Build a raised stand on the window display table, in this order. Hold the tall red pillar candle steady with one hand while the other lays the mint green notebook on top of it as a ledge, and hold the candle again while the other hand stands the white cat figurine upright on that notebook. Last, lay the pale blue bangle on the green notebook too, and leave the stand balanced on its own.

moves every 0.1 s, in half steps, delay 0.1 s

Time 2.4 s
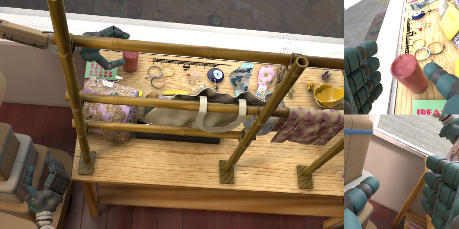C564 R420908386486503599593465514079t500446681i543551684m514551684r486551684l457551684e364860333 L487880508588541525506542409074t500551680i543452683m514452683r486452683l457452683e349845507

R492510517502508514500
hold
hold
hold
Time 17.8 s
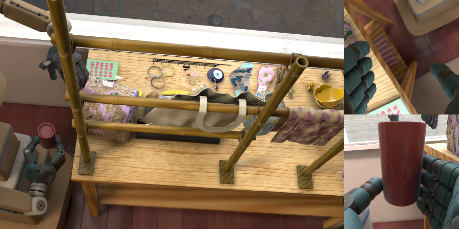C564 R419926418506497600599509494061t500456680i543542683m514542683r486542683l457542683e369860351 L435900481499596472421517559103t500566680i543437683m514437683r486437683l457437683e359831527

L545498555518532497500
L547498547515534496500
L548496540513534494500
L553494536513536494500
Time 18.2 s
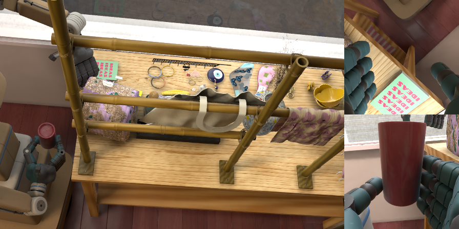C564 R419926418506497600599509494061t500456680i543542683m514542683r486542683l457542683e369860351 L444901491496598482437512577103t500566680i543437683m514437683r486437683l457437683e367832528

L557494532510536493500
L562494528510534493500
L566494526510534493500
L568494521510534493500
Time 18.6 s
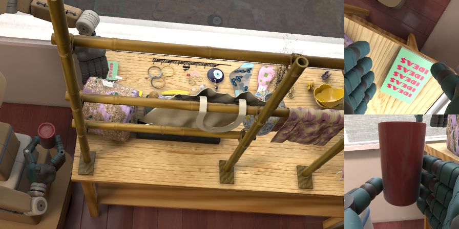C564 R419926418506497600599509494061t500456680i543542683m514542683r486542683l457542683e369860351 L459900499496599491463507593103t500566680i543437683m514437683r486437683l457437683e382835525

L569494518508534494500
L566498517508532494500
L558502514508530494500
L547506508507526495500
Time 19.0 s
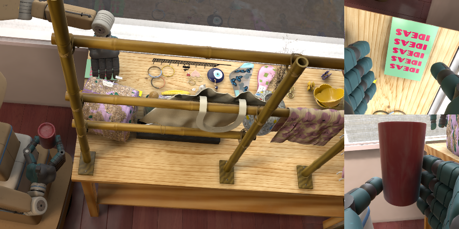C564 R419926418506497600599509494061t500456680i543542683m514542683r486542683l457542683e369860351 L472901503497600496484504599103t500566680i543437683m514437683r486437683l457437683e392837521

R497496499 L537506506506522498500
L526508504506518498500
L518508501504514498500
L508504499
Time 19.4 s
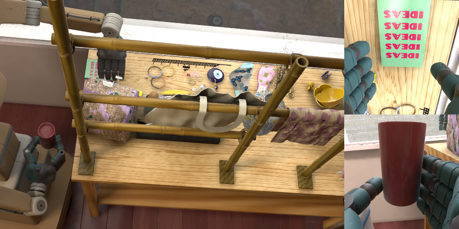C564 R419926418506497600599509494061t500456680i543542683m514542683r486542683l457542683e369860351 L480903505498600500500500600103t500566680i543437683m514437683r486437683l457437683e400839516

hold
hold
hold
hold
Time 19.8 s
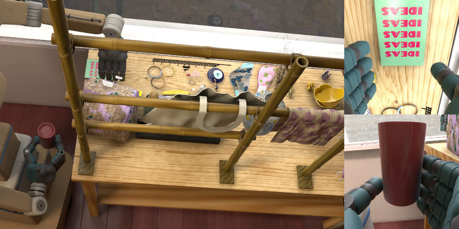C564 R419926418506497600599509494061t500456680i543542683m514542683r486542683l457542683e369860351 L481904505498600500502500600103t500566680i543437683m514437683r486437683l457437683e401840515

hold
L497494499
hold
R497494499
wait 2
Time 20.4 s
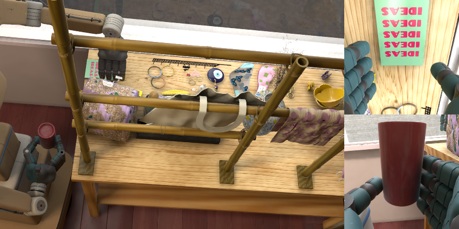C564 R419926418506497600599509494061t500456680i543542683m514542683r486542683l457542683e369860351 L481903505498600500502500600103t500566680i543437683m514437683r486437683l457437683e401839515

L489516500
R499496498 L480536500
L477544501
Rt500523495 L484538498501502497500
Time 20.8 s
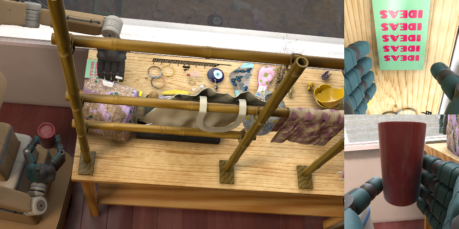C564 R419926418506497600599509494061t500456680i543542683m514542683r486542683l457542683e369860351 L479909505498600500502500600103t500566680i543437683m514437683r486437683l457437683e398842514

L488530498
L495520498
L499508498500500500500
hold
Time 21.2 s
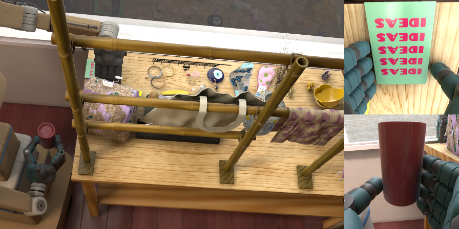C564 R419926418506497600599509494061t500456680i543542683m514542683r486542683l457542683e369860351 L477915505499600500503500600103t500566680i543437683m514437683r486437683l457437683e396843512

hold
L500500500t500497500i500504500m500504500r500503500l500503500
L500496500t500494500i500506500m500506500r500506500l500506500
hold
L497496499t500494500i500506500m500506500r500506500l500506500
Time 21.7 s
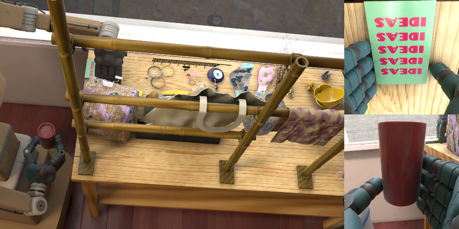C564 R419926418506497600599509494061t500456680i543542683m514542683r486542683l457542683e369860351 L477915505499600500503500600100t500565680i543439683m514439683r486439683l457439683e396843512

Lt500494500i500506500m500506500r500506500l500506500
Lt500499500i500500501
Li500499500m500500501r500500501l500505500
Lm500499500l500505500
